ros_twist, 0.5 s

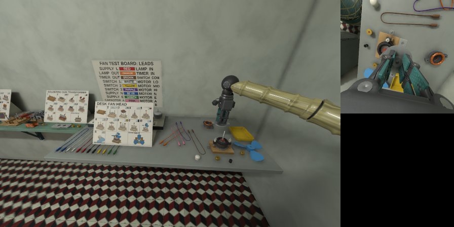R 769 -320 190, -1 0 -100, 100 -5 -1, 21. Base. Camera 142 0 558, 89 1 -46, 1 -100 0

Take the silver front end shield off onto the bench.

twist: {linear: {x: 0.112, y: 0.030, z: -0.162}, angular: {x: 0.00, y: 0.00, z: 0.01}}
gripper: {position: 0.000}
cmd_vel: {linear: {x: 0.000, y: 0.000}, angular: {z: 0.000}}
